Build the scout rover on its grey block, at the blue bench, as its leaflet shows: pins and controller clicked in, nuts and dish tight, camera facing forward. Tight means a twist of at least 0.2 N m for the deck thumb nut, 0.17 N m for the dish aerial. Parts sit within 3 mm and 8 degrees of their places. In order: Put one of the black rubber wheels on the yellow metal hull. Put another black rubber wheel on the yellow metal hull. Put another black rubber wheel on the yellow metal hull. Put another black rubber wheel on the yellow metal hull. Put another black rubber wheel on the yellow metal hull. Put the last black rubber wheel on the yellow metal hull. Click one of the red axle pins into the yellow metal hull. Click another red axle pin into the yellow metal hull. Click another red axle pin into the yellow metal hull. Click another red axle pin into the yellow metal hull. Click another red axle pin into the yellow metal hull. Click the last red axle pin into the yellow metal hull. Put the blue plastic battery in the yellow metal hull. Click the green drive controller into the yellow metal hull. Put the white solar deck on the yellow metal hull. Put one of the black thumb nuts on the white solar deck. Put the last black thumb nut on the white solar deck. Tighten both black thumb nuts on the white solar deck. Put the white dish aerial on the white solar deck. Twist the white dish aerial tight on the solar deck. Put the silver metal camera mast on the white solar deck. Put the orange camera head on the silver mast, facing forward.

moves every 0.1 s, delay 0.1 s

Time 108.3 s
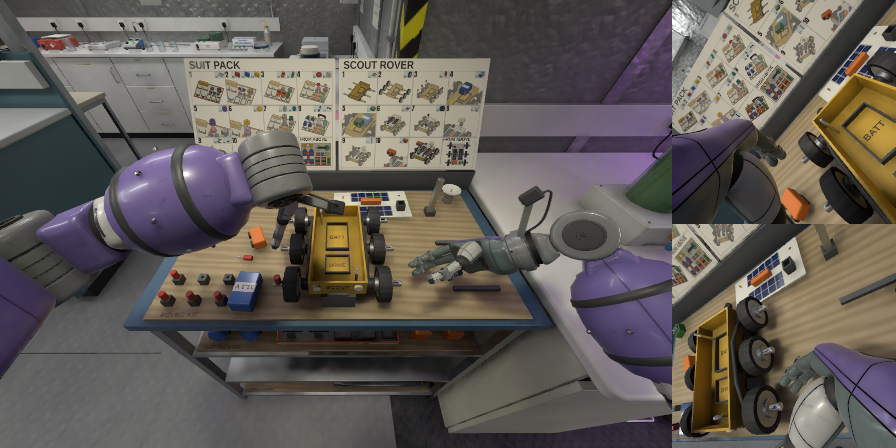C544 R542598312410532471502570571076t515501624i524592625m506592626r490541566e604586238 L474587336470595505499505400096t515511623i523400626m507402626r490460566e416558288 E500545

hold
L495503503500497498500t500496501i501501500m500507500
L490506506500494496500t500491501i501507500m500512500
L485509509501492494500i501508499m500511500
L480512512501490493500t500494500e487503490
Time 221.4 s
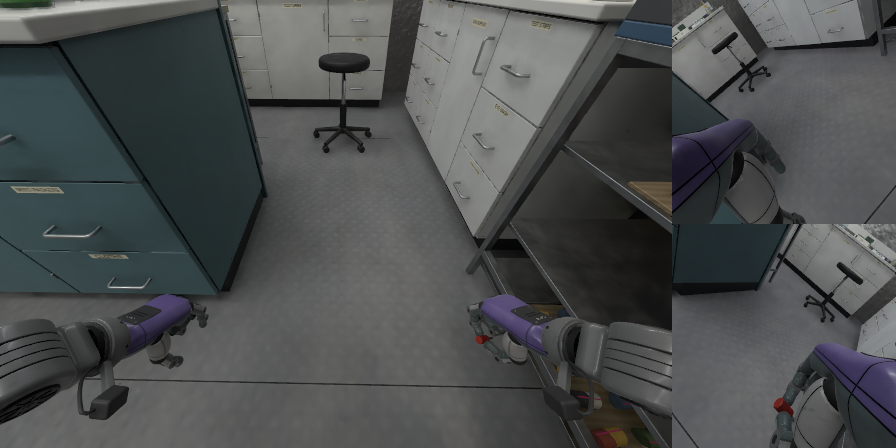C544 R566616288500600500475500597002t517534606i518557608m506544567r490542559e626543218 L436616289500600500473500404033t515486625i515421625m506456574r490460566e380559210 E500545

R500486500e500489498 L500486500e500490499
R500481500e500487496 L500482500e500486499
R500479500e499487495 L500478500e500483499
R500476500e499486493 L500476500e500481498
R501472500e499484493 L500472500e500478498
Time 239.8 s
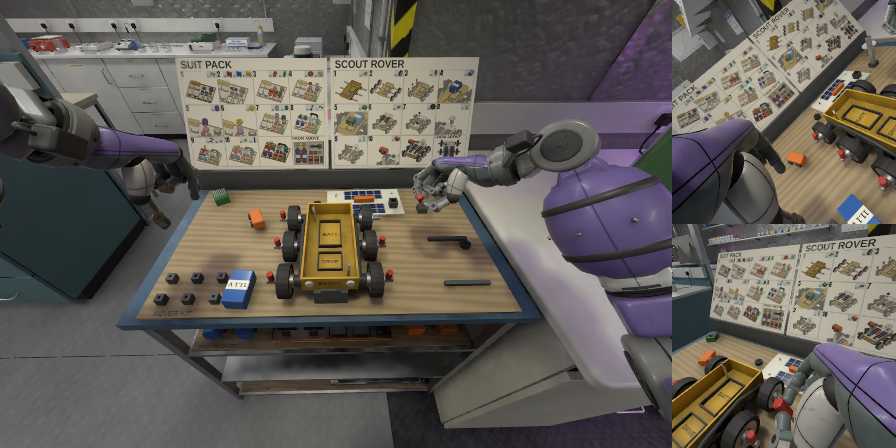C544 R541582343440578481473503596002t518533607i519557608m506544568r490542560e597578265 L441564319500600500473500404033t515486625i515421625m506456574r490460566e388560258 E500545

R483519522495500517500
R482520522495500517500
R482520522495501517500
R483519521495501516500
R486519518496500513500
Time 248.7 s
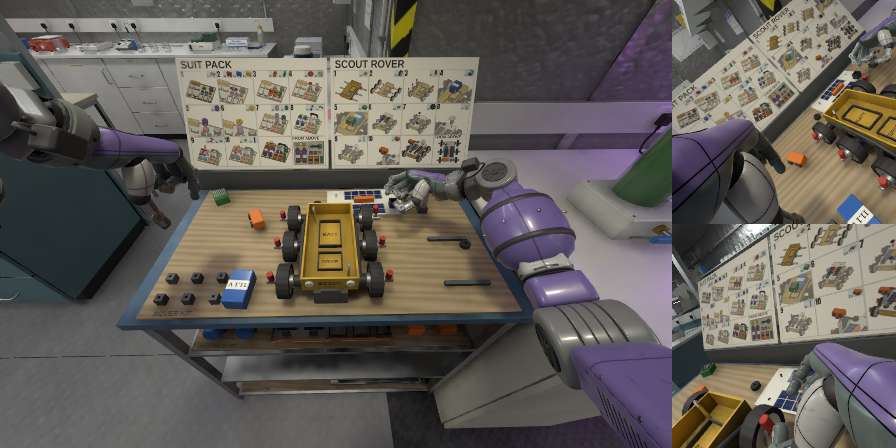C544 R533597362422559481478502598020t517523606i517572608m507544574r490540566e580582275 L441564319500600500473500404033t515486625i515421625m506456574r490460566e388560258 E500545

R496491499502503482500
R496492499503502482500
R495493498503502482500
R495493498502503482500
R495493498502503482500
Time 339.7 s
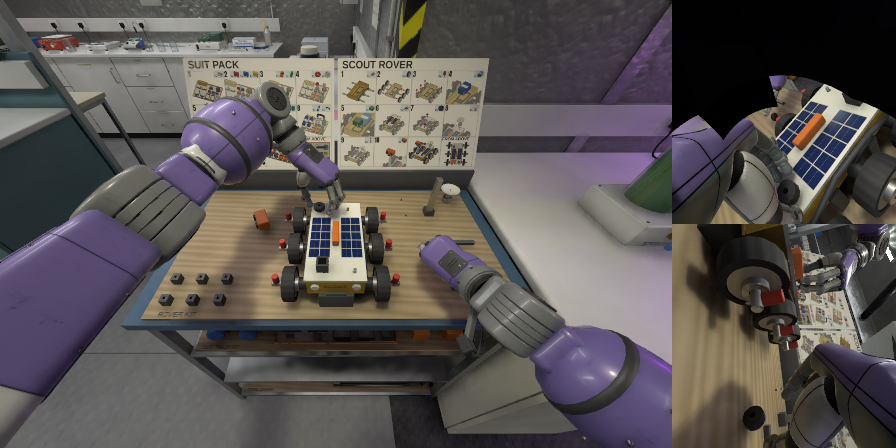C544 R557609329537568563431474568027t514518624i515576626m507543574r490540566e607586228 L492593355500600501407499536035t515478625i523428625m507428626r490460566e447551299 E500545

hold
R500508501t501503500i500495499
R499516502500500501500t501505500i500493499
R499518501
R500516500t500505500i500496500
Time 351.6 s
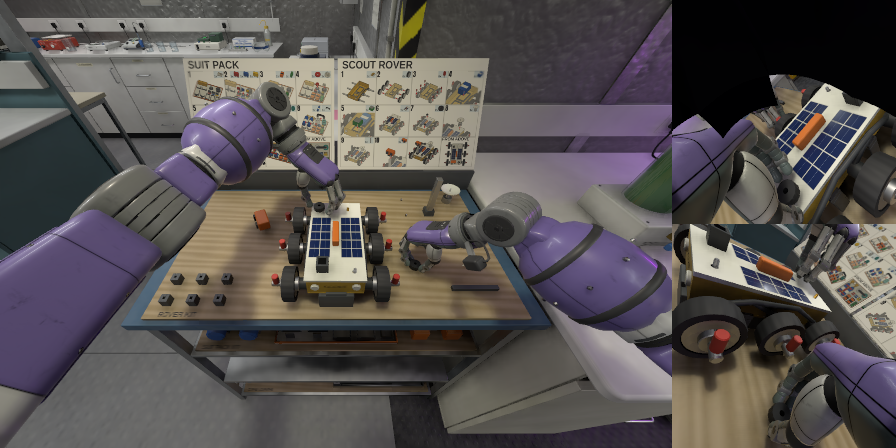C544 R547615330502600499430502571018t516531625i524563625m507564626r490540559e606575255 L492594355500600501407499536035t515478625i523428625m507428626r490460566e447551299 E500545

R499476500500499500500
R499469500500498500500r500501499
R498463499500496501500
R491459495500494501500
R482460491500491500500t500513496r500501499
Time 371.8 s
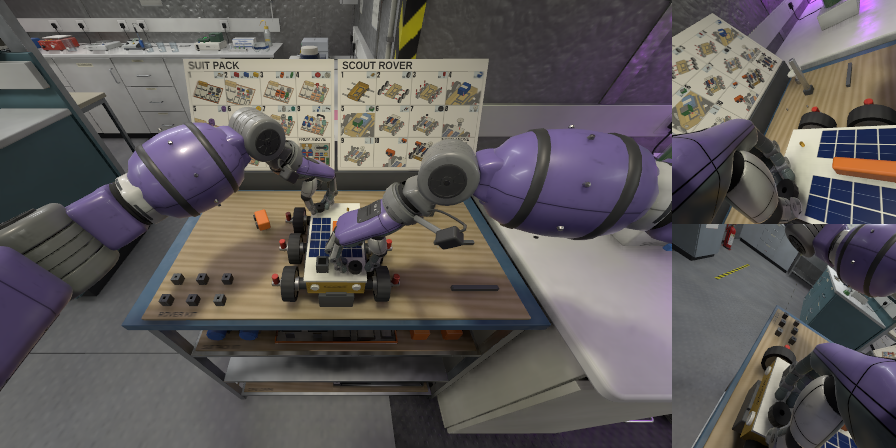C544 R510594314501600501400501504031t515524624i523570625m506570625r490541564e600539281 L492594355499600500420499440018t517470624i523438625m507437625r490459559e420557290 E500545

R499500500499445500500 L500499501500547500500
R500500500500446500500 L500499501499546500500r500499498
R500500500500449500500 L500500502499543500500
R500500500500452500500e460499519 L500500501500540500500
R500501500500468499500 L501499500500527500500t496490497r500499499
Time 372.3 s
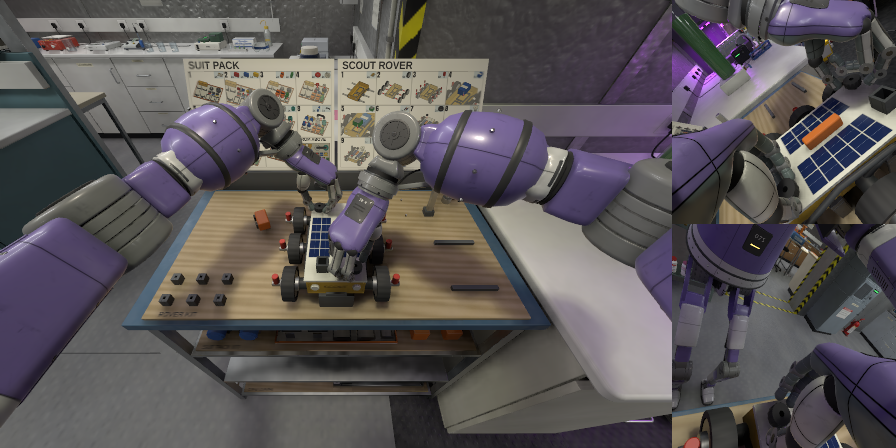C544 R510594313499600501440500420031t515524624i523570625m506570625r490540566e583544292 L492594356500600500402500518018t518470624i524438625m507437625r490458556e436553297 E500545

R500501500500486498500 L501499500500512500500
R501500500 L501499500500503501500
hold
R501500501500500500500
Lt495490497
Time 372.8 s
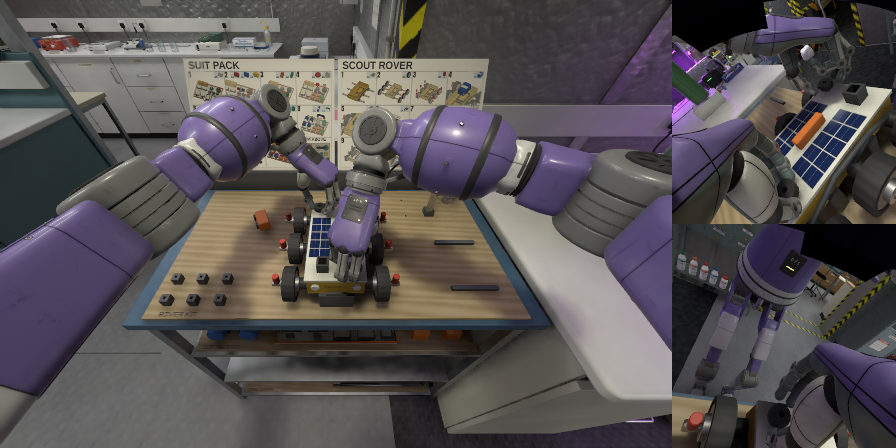C544 R510594313500600500457500410031t515524624i523570625m506570625r490540566e576543295 L492594355500600500406500535018t517470624i523438625m507437625r490457555e446548299 E500545

L500500500500500500500
hold
hold
hold
Rt500503500i500498500m500498500 L501500501t497493498i500503499m500504498
R500500500500502500500t500509500i500492500m500492500 L501500501499498501500t499498500i500501500m500501500
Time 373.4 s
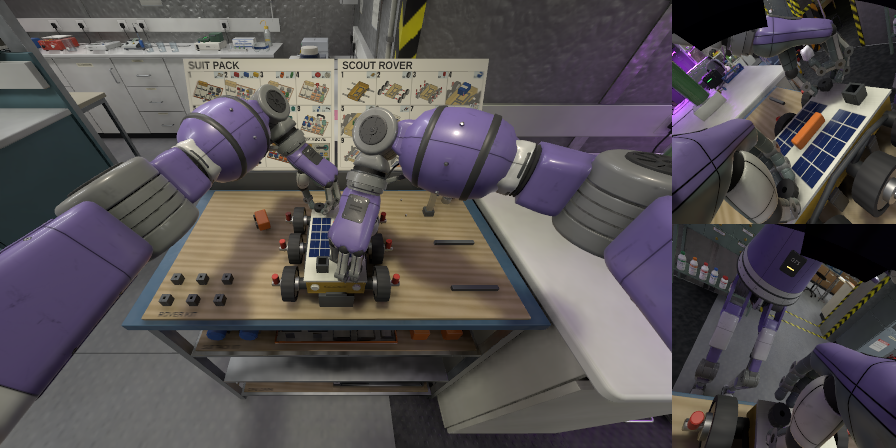C544 R510594314500600500457500410031t515524624i523570625m506570625r490540566e576544295 L492594355501600501407500535018t516470624i523438625m507437625r490457555e445549299 E500545

R500500500500508500500t500508500 L501499501499492501500t500501500i500499500m500499500
R500501500500517500500t501504499i500499500m500499500 L501500501500485501500t500501500i500498500m500499500
R500501500500530500500t501507498i500500499m500499499r500501498 L500500501500474501500t500501500i500498500m500498500
R500500500500542500500t502510497i499498499m500498498r500500497e535499483 L500500500500464500500t500502500i500498500m500497500
R500500499500547500500t502508498 L500500499500460500500t500504500i499496500m500496500
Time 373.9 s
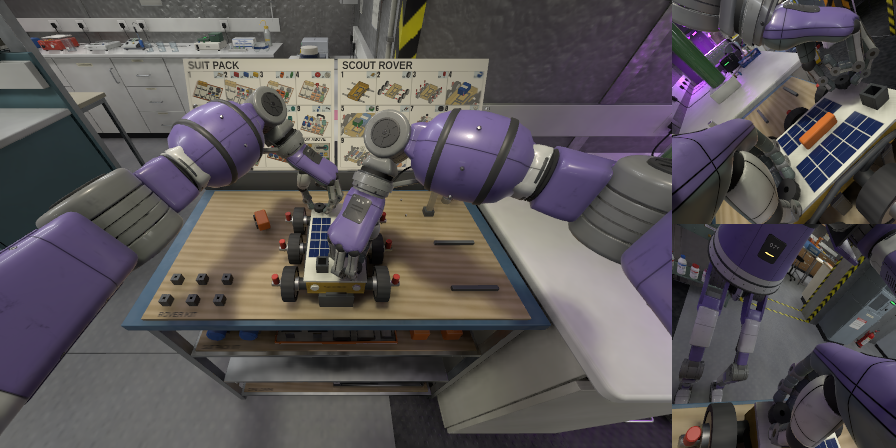C544 R510594313500600501442501419021t514529624i524565625m506565625r490540566e582544292 L492594356499600500402499520022t516473624i524436625m507436625r490457555e437552297 E500545

R500499499500546501500t503509498i499495499m500497499r500500497 L500500499500461499500
R500499499500535501500i499494499r500500497e525495484 L500500499500471499500t500502500i500497500m500497500r500501501
R499499499500523501500 L500500499500480499500t499500500r500501505
R499499499500517501500t503509498m500497500r500500497 L500500500500485500500i500499500r500501506e491498497
R500499499500516501500 L500500500500487500500i500499500r500501506
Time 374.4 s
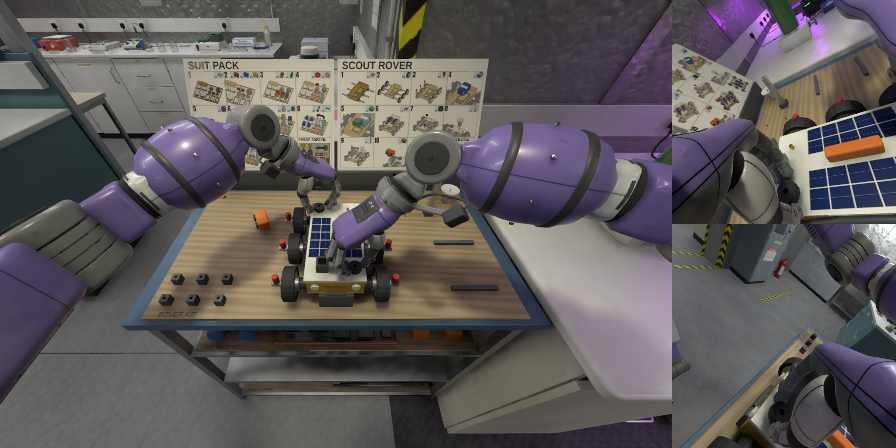C544 R510594314501600500402501481018t514531624i523564625m506563624r490540561e596542284 L492594356500600500410500457031t516476624i524432625m507431625r490458557e423558291 E500545

R500500499500516500500t503510497r500501497 L500499500500487500500r500501505
R499500499500518500500 L499501499500485500500r500501504
R499500499500527500500 L500501500500477500500r500501503
R500500499500537500500t504510498m500498499r500501499 L500500500500468500500
R500500499500543500500e506504494 L500499500500463500500
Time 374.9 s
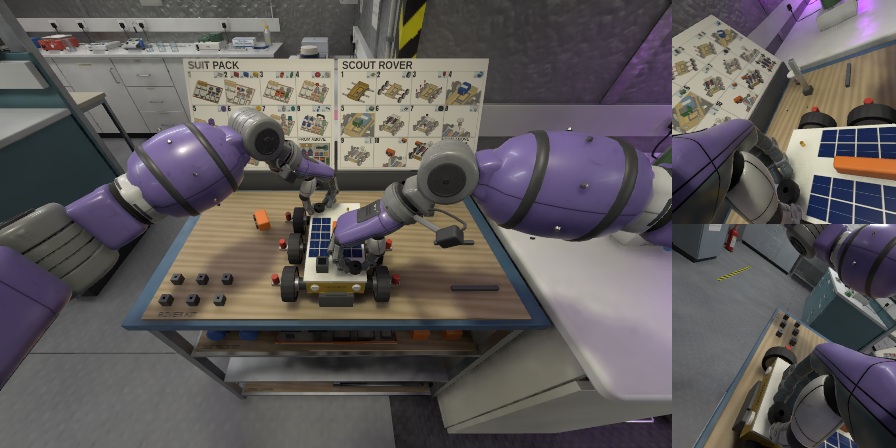C544 R510594313501600500401501517018t513530624i523564625m506562625r490541557e601540280 L492594356499600500427499432031t515476624i524431625m507430625r490459565e420557290 E500545

R499500499500546500500 L500500500500461500500
R499500500500547500500r500501499 L500500500500461500500
R499500500501547500500 L500500500500460500500
R499500500501549500500 L500500500500458500500e526502510
R499500500501548500500e465508524 L501501499500459500500
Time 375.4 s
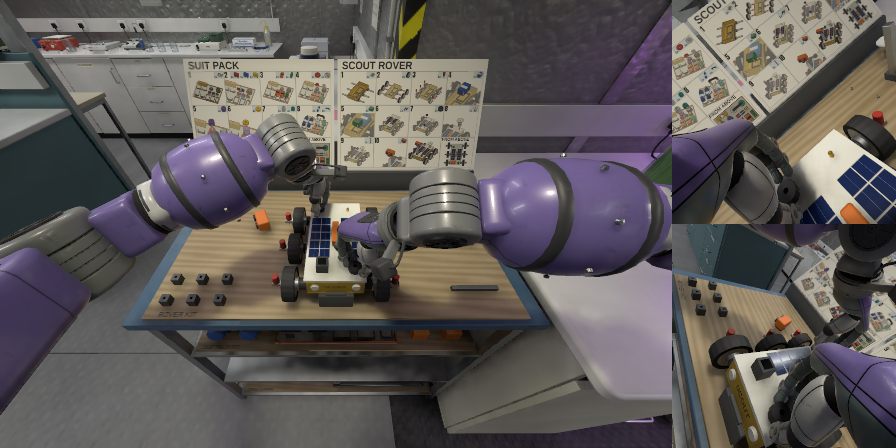C544 R510594313501600499446501584018t514531624i523564625m506563624r490543556e598544282 L492594356500600500489500401031t515476624i524431625m507430625r490460566e425560292 E500545

R499500500500549500500e458503526 L500500500500459501500
R498500501500548499500e454497526 L500500500499459501500
R499499501500535499500e464494518 L500500500499470501500
R499499501501515499500
L500500499500497501500
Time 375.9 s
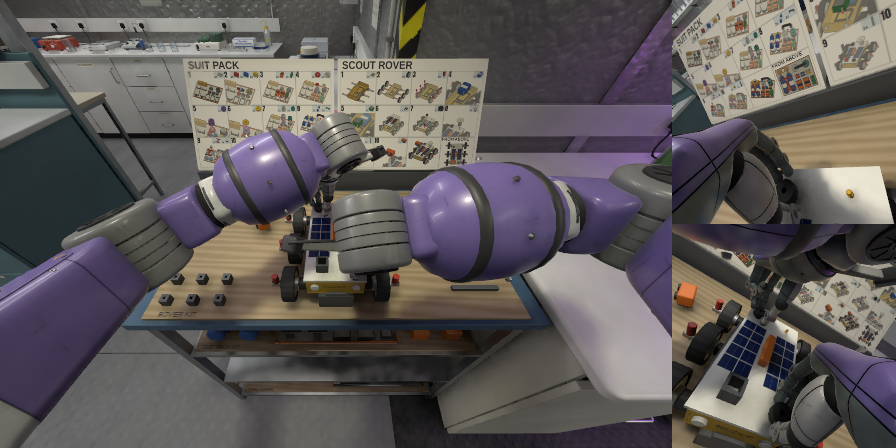C544 R510594313499600499523501597018t513531624i523564625m506563624r490543556e580545293 L492594356501600500555499416031t515476624i524431625m507430625r490460566e441560296 E500545

Rt505510497m500497499
R499499501500500499500
hold
Rt504509498 Lt500499500m499501500
Rt502504499i500498499m500499499e499496501 Lt500493500i500506500m499507500
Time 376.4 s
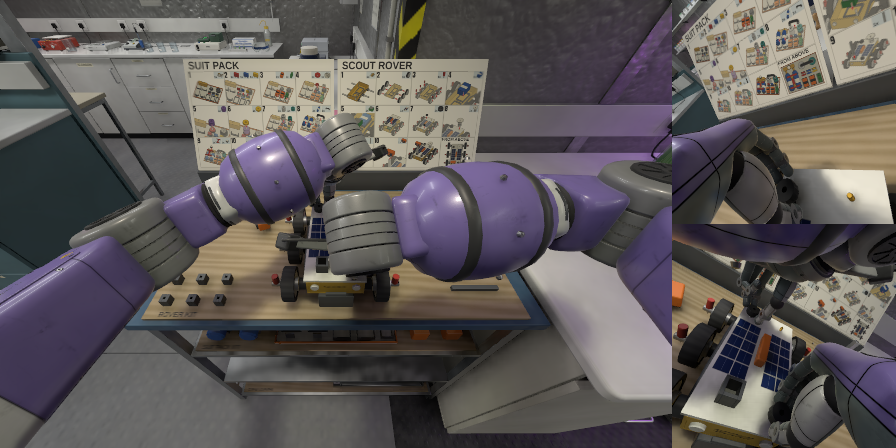C544 R510594313500600500526500597018t514531624i523564625m506563624r490543556e579545293 L492594356500600500557500418031t515476624i524431625m507430625r490460566e442560296 E500545

R499500501500499500500t500499500i500501500m500501500e500493501 L500500501500501499500t500492500i500508500m500508500
R499500501500493500500e506491499 L500500501500506500500t500495499i500502500m500502499
R500500501500484499500t500499500i500502500m500502500 L499500500500514500500t500501500i500501500m500500499
R500500501500470499500t501498500i500503500m500503500 L499500500500526500500i500505500
R500500500500456500500t501496500i500504500m500504500e540490479 L499501500499538500500t500496499i500503500m500503500
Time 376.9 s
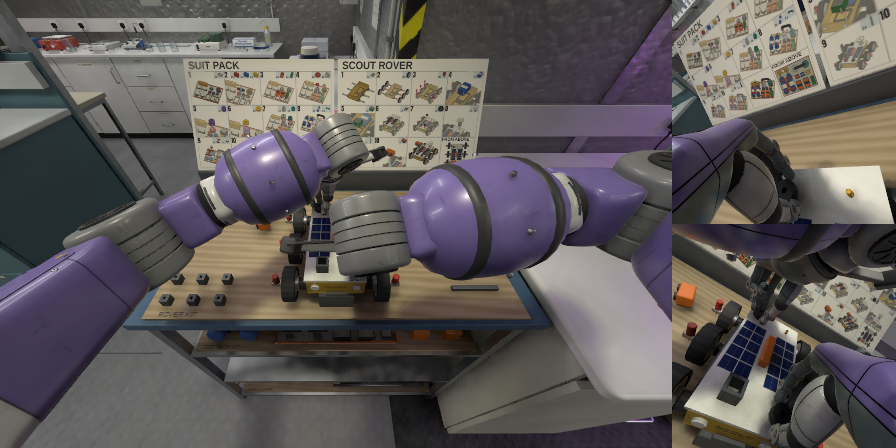C544 R510594313500600500515500599021t513528624i523565625m506564624r490543556e581542293 L492594356500600500549500413022t515472624i524435625m506434625r490460566e440560296 E500545

R501500500500447500500t500496500m500504500 L500500500499545500500t500490498i499504499m500505499r500500498
R501500500500445500500m500502500 L500500500500546499500t500487496i499504498m500506498r500500497
R501500500499449500500t500499500r500499504 L499500500500543499500t500488497e471495491
R500500501499453501500m500501501r500499505 L499499501500540499500r500500497
R500500501500456501500t501500500r500499505 L499499501500537499500i499505499m500505499r500500497
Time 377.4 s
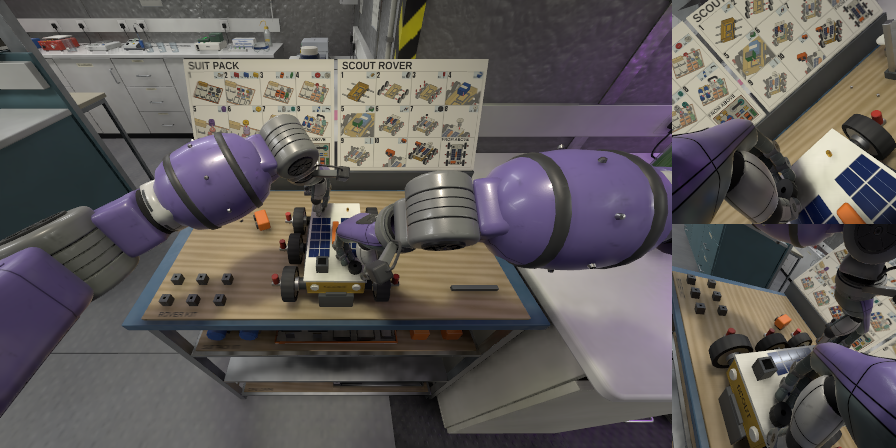C544 R510595313502600499432502574030t514524624i523569625m506568624r490542556e600537282 L492595355499600499475499403018t516470624i523438625m506437624r490460563e424559291 E500545

R501500501500458501500r500499506 L499499501500536499500
R501499502500460501500r500499505 L499499502500535499500r500500497
R500499502499457501500r500499504 L499500502500537499500
R499500501499453500500 L500500501500540499500
R499501500500449500500 L500500502500543499500t497489497r500499498
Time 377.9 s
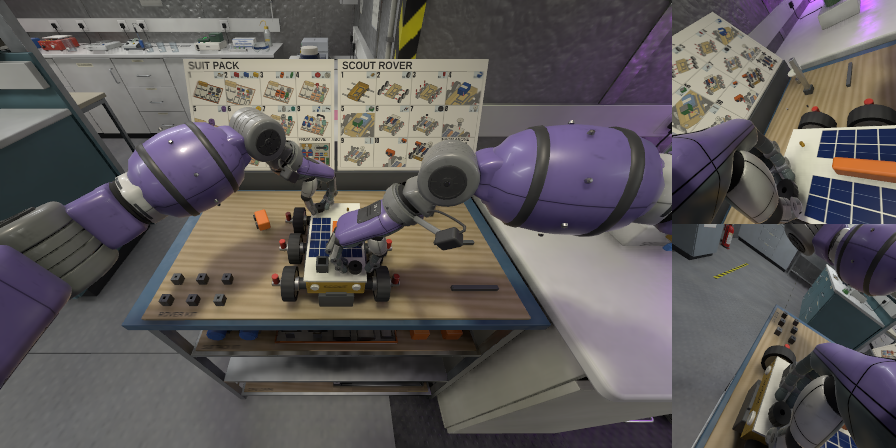C544 R510594314501600500400501505030t515524624i523569625m506569625r490540565e599537282 L492595355499600499420499440018t517471624i523438625m506437625r490460559e421557291 E500545

R500500500500447500500 L500499502500545500500
R500500500499448500500e461505523 L500499502500545500500
R500500500499449500500 L500500502500543500500r500499499
R500501501500456499500 L500499502500538499500
R500501501500472499500 L501499501500524500500
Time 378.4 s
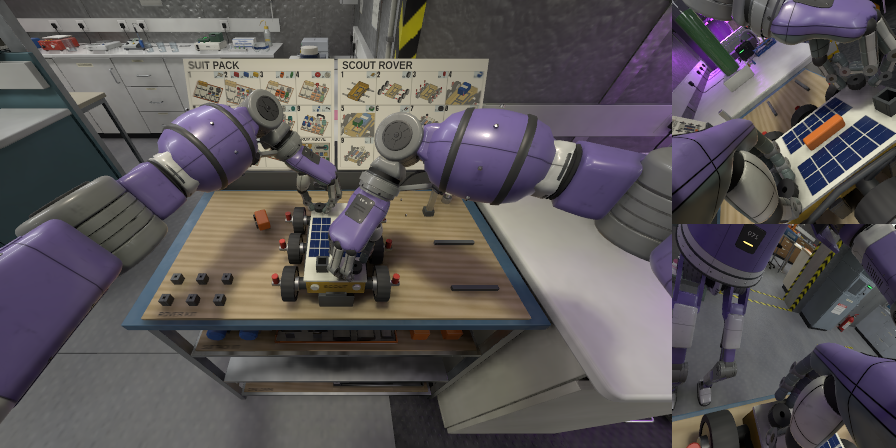C544 R510594313499600500430500429030t515524624i523569625m506569625r490540566e582541293 L492594355499600500400499507018t517471624i523438625m506437625r490459557e437552297 E500545

Lt496490497r500499499
hold
hold
L501499501500500500500
hold
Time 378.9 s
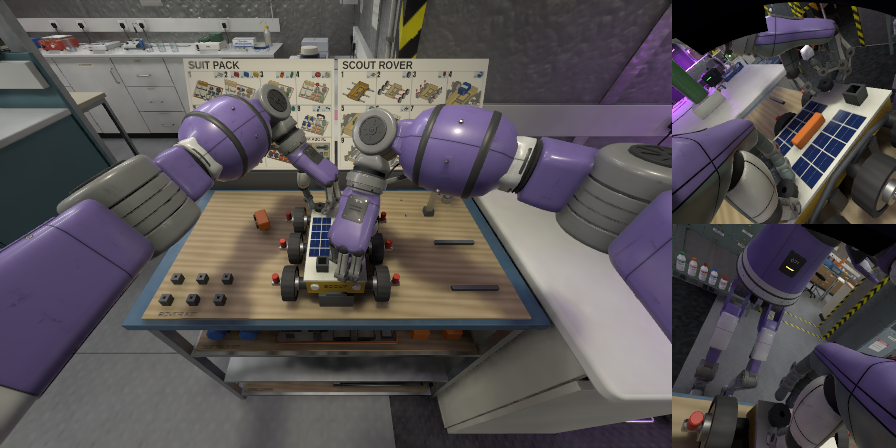C544 R510594313500600500457500410030t515524624i523569625m506569625r490540566e576542295 L492594355500600500406500535018t516470624i523438625m506437625r490457556e446548300 E500545

hold
R501500501
hold
hold
hold
L500500500
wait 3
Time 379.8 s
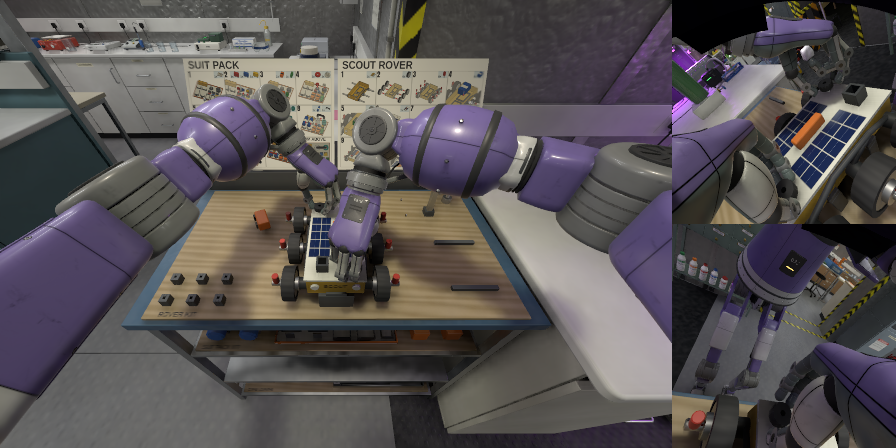C544 R510594314500600500457500410030t515524624i523569625m506569625r490540566e576542295 L491594355500600500406500535018t515470624i523438625m506437625r490457556e445548299 E500545

L500500500
hold
Lt497490497i500504498m500506497
hold
Rt500503500i501497500m500497500 Lt498493498i500503499m500504498
Rt500508500i501492500m500491500 L501500502t500498500i500501500m500501500
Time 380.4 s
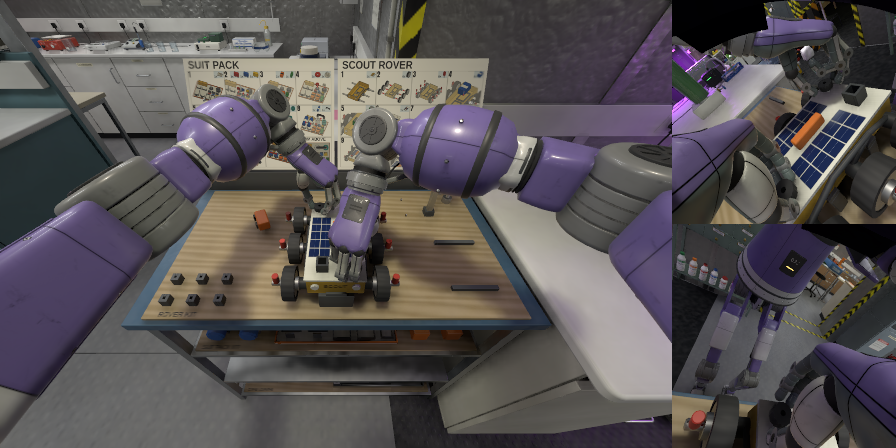C544 R510594314500600500457500410030t515524624i523569625m506569625r490540566e576542295 L491594355500600500406500535018t514470624i524439625m507437625r490457556e445548299 E500545

R500500500500502500500t500502500i500499500m500499500 L502499502500498500500t501501500i499499500m500500501
R500500500500509500500t501506499i499498500m500497499r500500499 L501499502500492500500t500501500i499498500m500499500
R500500500500518500500t501510497i499497499m500497498r500500497 L501500501500485500500t499501500i499498500m500498500
R500500500501531500500t501511497m500495498 L500500500500473500500t499502500i500498501m500497500
R500500500500543500500i500495498m500495498r500500497e536498483 L500500500500463500500t500505500i500494500m500495500r500501502
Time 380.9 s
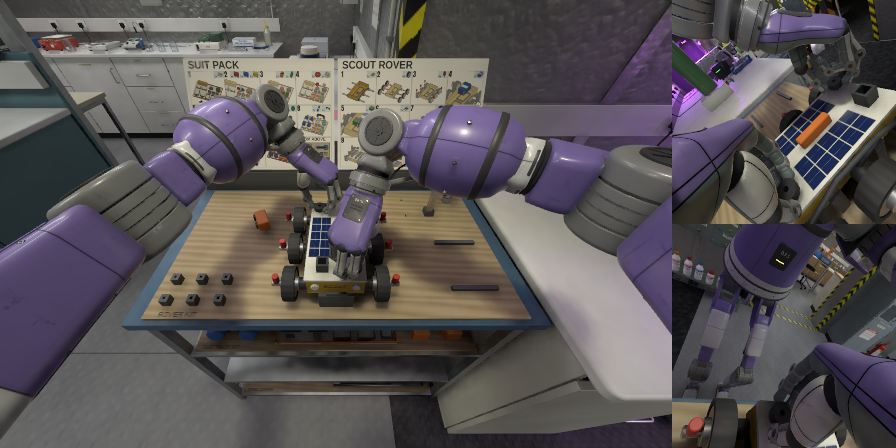C544 R510594314500600500446500416020t515530624i523565625m506565625r490540564e579542294 L492594356499600500403499524022t515473624i523436625m507435625r490457556e441550298 E500545

R500500500500548501500t501509498i499496499r500500497 L499500499500459500500i500493500r500501505
R500500500500549501500 L500500499500459499500t500502500i500496500r500501506
R500500500500548500500r500500497e530489479 L500500500500459499500r500501505e473503488
R500500500500547500500t501510498m500495499r500501497 L500501500500460499500r500501505
R500500500500546501500 L500500500500461499500r500501504
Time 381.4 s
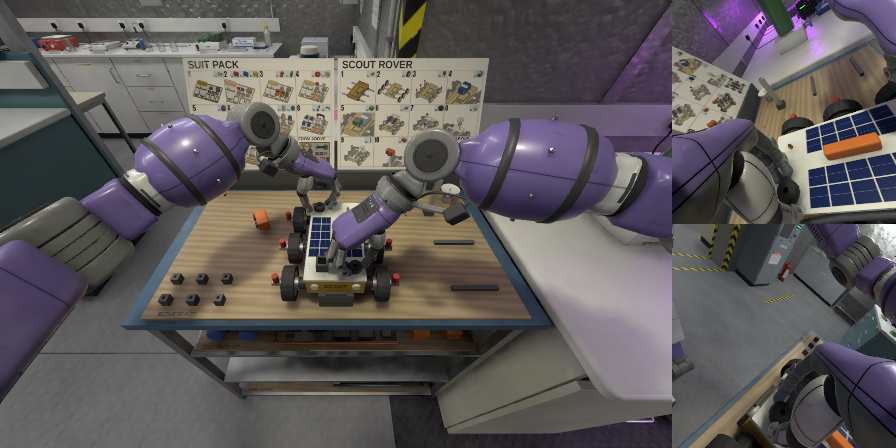C544 R510594314501600500401501483019t515530624i523564625m506564625r490540560e596539284 L492594356499600500411499455032t515477624i523430626m507430625r490459561e423557292 E500545

R500500500500543501500 L500501500500463500500r500501503
R500500501500543501500i500496499r500501498 L500500500500463500500
R499500501500542501500 L500500500500464500500r500500501
R499500501500543500500 L500501500500463500500
R500500501500546500500 L501500501500462500500
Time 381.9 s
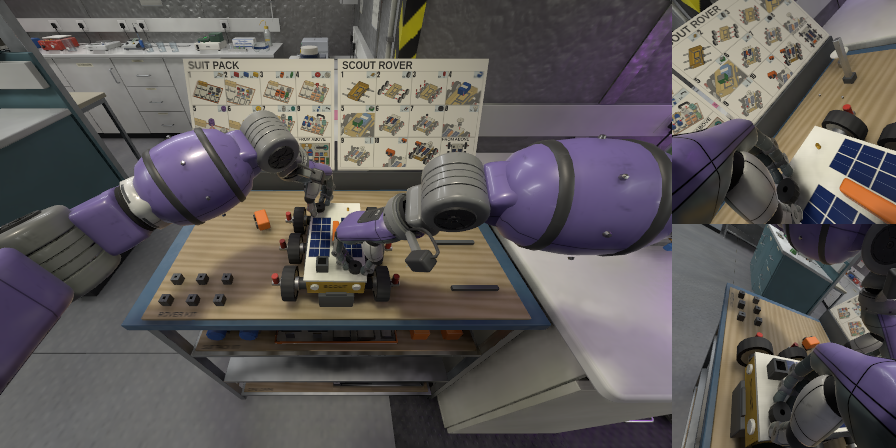C544 R510594313501600500419501559019t515530624i524564625m506564625r490542556e602537280 L492594356500600500459499409032t515477625i523430626m507430625r490460566e421558290 E500545

R500500501500548500500 L500500501500460500500e525501509
R500500502501549500500 L500500500500459500500
R500500502501548499500 L500500500500459501500
R500500502500549499500t503511497r500501500e455510525 L501501500499458501500
R500500502500538499500e463502519 L501500501499468501500
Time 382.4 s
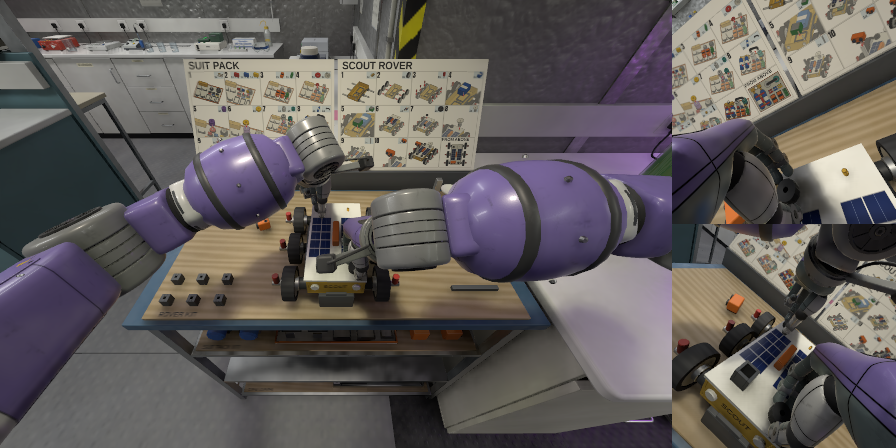C544 R510594313500600500483500599019t514530624i524563625m506564625r490542556e588543289 L492594356501600500523500403032t515477625i523430626m507430625r490460566e434560294 E500545

R500500501500521499500 L500500500499483501500
hold
L500501500500500500500
L501501500
hold
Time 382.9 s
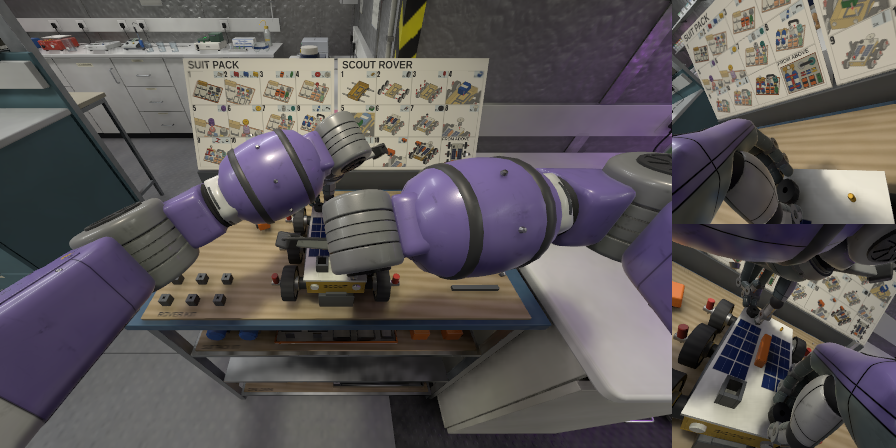C544 R510594313499600500526500596019t515530624i524563625m506564625r490543556e579543294 L492594356500600500557500418032t515477625i523430626m507430625r490460566e442560296 E500545

hold
Rt502509498i499498500m500497499 Lt500497500i500504500m500503500
R500500501500498499500t501503500i500499500m500499500 L500500500500502500500t500491500i500510500m500508500
R500500501500490499500t500499500i500501500m500501500 L500500500500508500500t500489500i500506500m500510500
R501501501500480500500t500499500m500501500 L500500501500516500500t500495500i500507500m500505500e483497498
R501501501499465500500t500499500i500502500m500502500 L500501500500529500500t500498499i500503499m499501499
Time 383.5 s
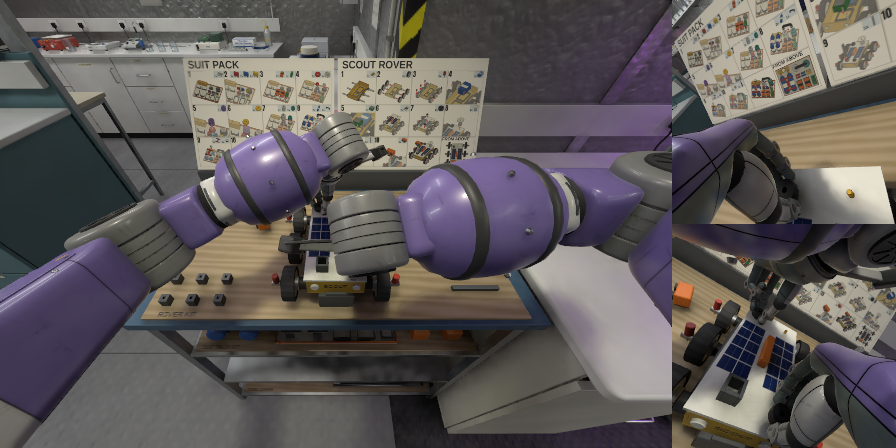C544 R510594313500600500517500599021t515528625i524564625m506564625r490543556e580543293 L492594356500600500550500413019t515471625i523437626m507436626r490460566e441560296 E500545

R501501501499452500500t500498500i500503500m500503500e541487477 L500501500499541500500t500494497i500504498m499502498r500500499
R501500500500446500500t500497500i500504500m500505500 L499501500499547500500t500488496i499505498m499504498r500500497
R501500499500445500500t500497499 L499500500500547499500m500505498
R500500500499449500500i500502500r500499504e524486482 L499500500500542499500r500500497
R500500501499456501500i500502500r500498506e513481490 L499500501500537499500t499489497r500500497
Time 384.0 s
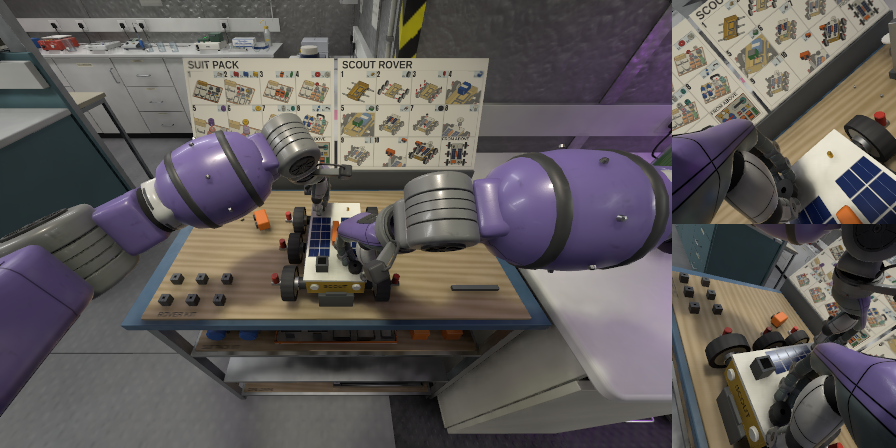C544 R510594313502600500442501582029t515525625i524568625m506569625r490543556e598538283 L492594355499600499485499401018t516470624i523439625m506437625r490460564e425559292 E500545

R500499501500458501500r500497507 L499499501500536499500
R500500501500459501500r500499505 L499499501500536499500r500500497
R500500502500459501500r500499504 L499500502500535499500
R500499502499456501500e488524509 L499500502500538499500r500499497
R500499501499452500500 L499499501500541500500
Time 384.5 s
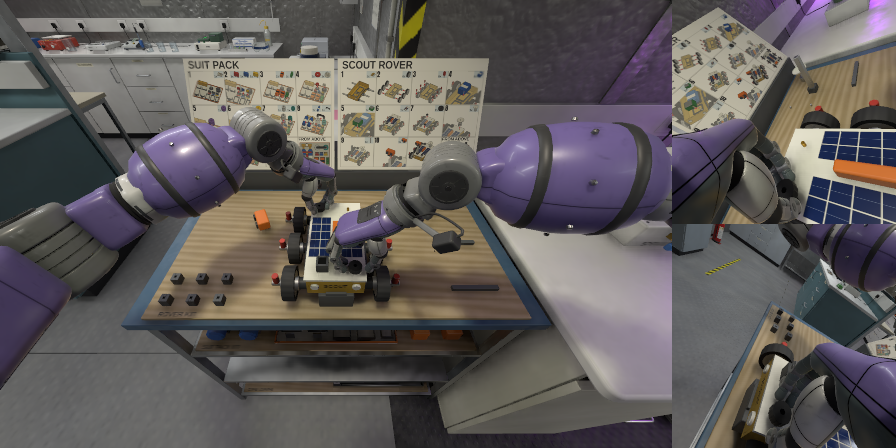C544 R510594314501600501401501510031t515524624i524569625m506570625r490540565e600533281 L492594355499600499423499436018t516470624i523439625m506437625r490460559e420557290 E500545

R500501500499447500500 L500500502500544500500
R499501500500445500500 L500500502500546499500t498489497r500499498
R499500500500448500500 L500499502500545499500
R500500501500451500500e459500521 L500500502500543500500
R500500501500459499500 L501500501500535500500
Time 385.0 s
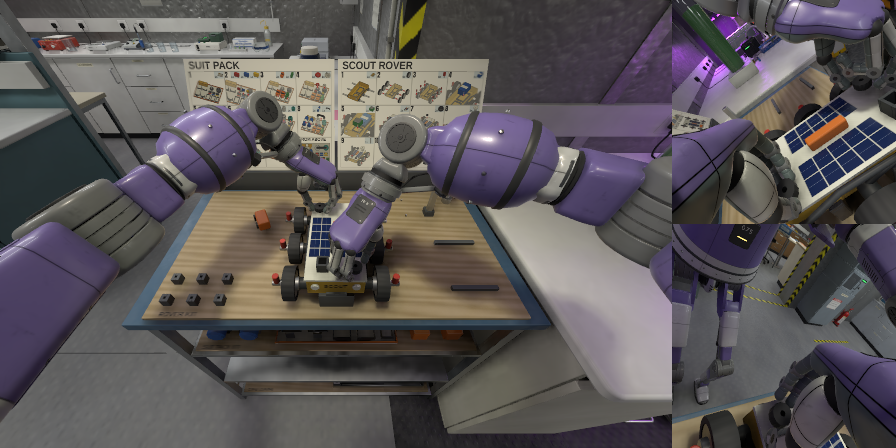C544 R510594314499600501433500426031t515524624i524570625m506570625r490540566e585543291 L492595356500600500401500510018t517470624i523438626m506437625r490458556e434554296 E500545

R500500501500476499500 L501499501500521500500t496490497i499506498r500499500
hold
R501500500500499499500
hold
R500501501 L500500500500500500500
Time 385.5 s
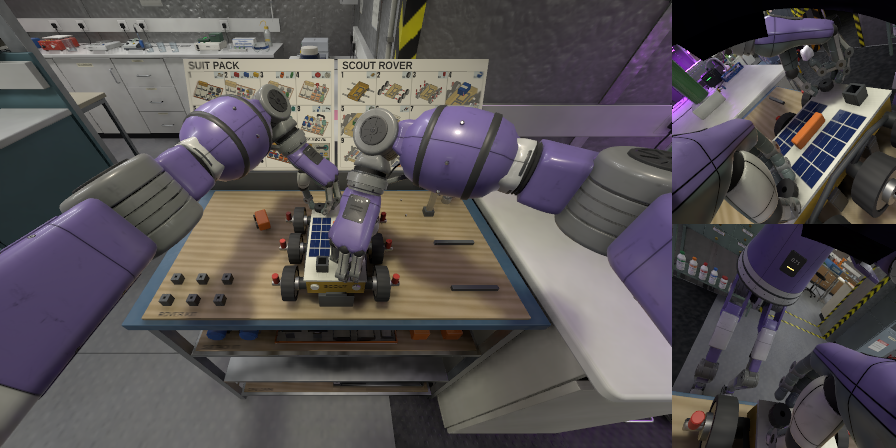C544 R510594314499600500457500409031t515524624i524570625m506570625r490540566e576543295 L492595356500600500406500535018t516470624i524438625m506437625r490457556e447548300 E500545

R500501501
hold
hold
L500500500
hold
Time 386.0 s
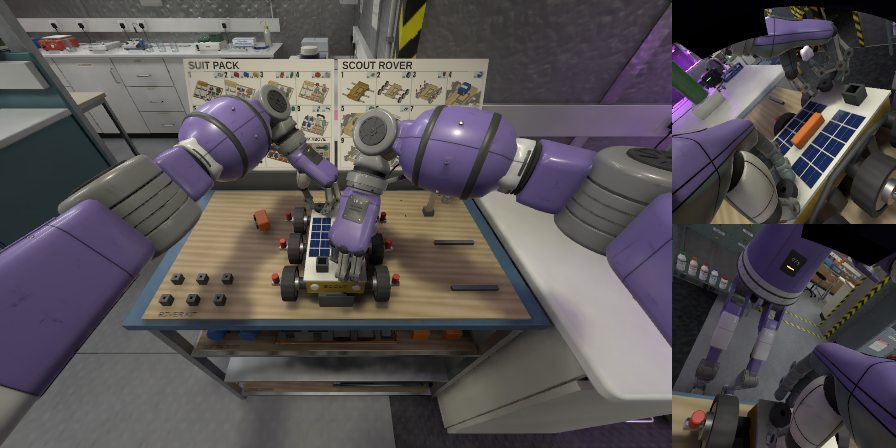C544 R510594314500600500457500410031t515524624i524570625m506570625r490540566e576543295 L491595355500600500406500535018t515470624i523439625m506437625r490457556e446548300 E500545

hold
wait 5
Rm500499500 Li500505499
Rt500505500i500495500m500494500 L501500501t499495499i500502499m500502499
R500500500500502500500t500510500i500489500m500489500 L502500502500498500500t500501500i499500500m500499500
R500500500500508500500t500510500m500495500 L502500502500493500500i499499500
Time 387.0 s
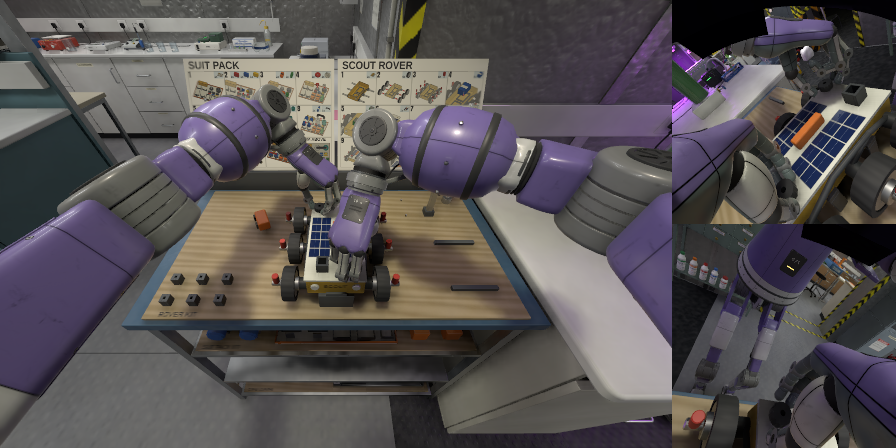C544 R510594314500600500457500410029t515524624i524569625m506568625r490540566e576543295 L491595355500600500406500535018t515470624i524439625m506436625r490457556e446548300 E500545

R500500500500517500500t500503500i500495500m500500499 L501500502501486500500t499501500i500498500m500498500
R501501501500530500500i499499499m500497498 L500500501500474500500t499501500i500498500m500497500
R500501501500541500500t502506498i499498499m500494498r500501498e534499484 L500500500500464500500t499503500i500497500m500496500
R500500501500547500500t503509497i498495498m500493498r500500497 L500500500500460500500t500505500i500494500m500496500r500502504
R501500501500549500500t502510497 L500500499500459499500t500503500r500503506
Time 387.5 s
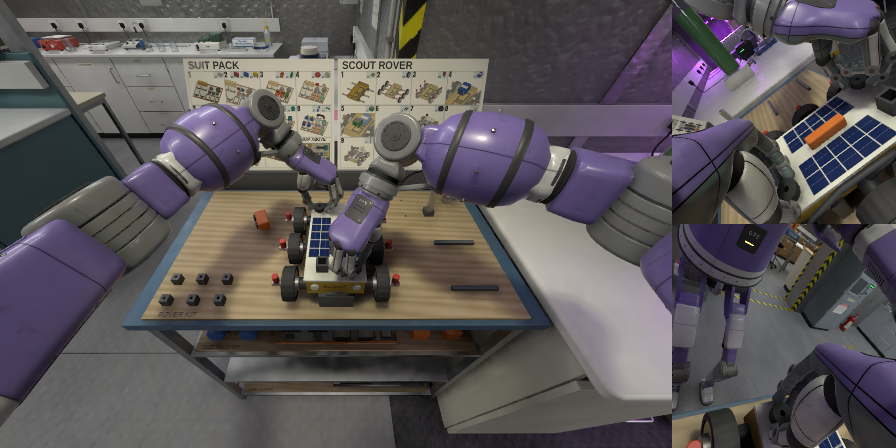C544 R510594313501600500425501434019t514530624i524564626m506564625r490540565e585543291 L492594356499600500400499500025t515473624i524435626m506433625r490457556e433554296 E500545

R501500501501549500500i499494498r500500497e533490478 L500500500500459499500r500503507e471504487
R501500500501548501500t501509498r500500497 L500501499500459499500i500499500r500501506
R501500500500545501500 L501500500500462499500
R501500500500544501500r500500497 L501501500500463500500
R500500500500543500500 L500500500500463500500r500500501
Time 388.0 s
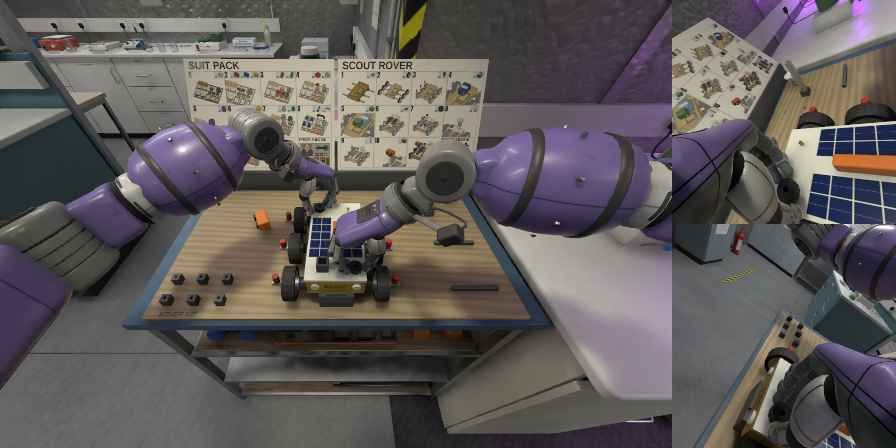C544 R510594314501600500401501515018t515530624i524563625m507563625r490540560e600539281 L492595356500600500426500433032t515476624i524430626m506430625r490460565e420557290 E500545

R500500500500544500500 L500500500500462500500
R500500500500545500500r500501498 L500500500500462500500
R500500501501546500500 L501500500500461500500
R500500501501548500500 L501500500500459500500
R500500501501549499500r500501499 L501500500499458500500e530500511
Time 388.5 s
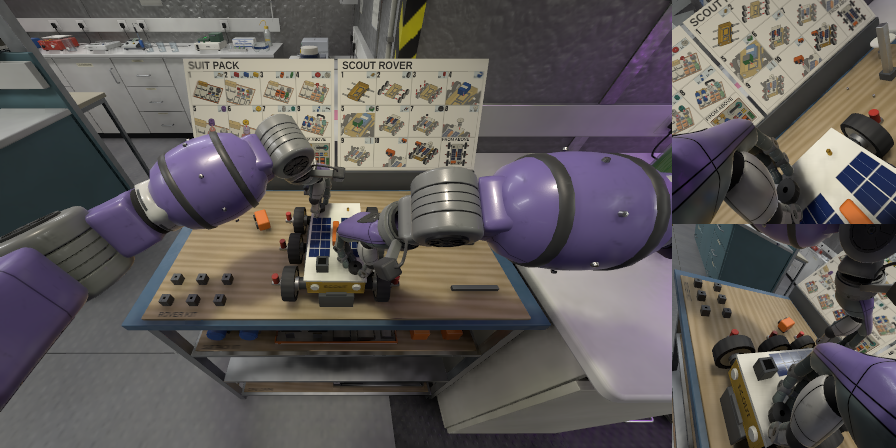C544 R510594313500600499436501577018t515530624i524563625m507563625r490541558e599541282 L492595356500600500478500402032t515476624i524430626m506430625r490460566e425559291 E500545

R500500501500548499500 L500500501499459501500
R500500501500548499500e456509523 L500500501500459501500
R500499500500538499500m499496499r500501499e463501518 L500500499500468501500
R500499500501519499500 L500501499499484501500
hold
